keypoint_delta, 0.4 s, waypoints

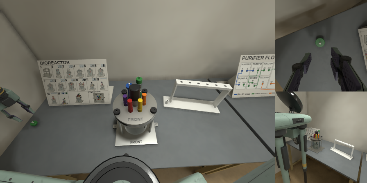R -594 460 296, 1 100 0, 32 0 95, 44. Base. Head -21 45. Camera 1351, 0 70 71, 100 0 0

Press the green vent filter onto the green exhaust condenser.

R485525500498500506495500498 B500500500 E500500
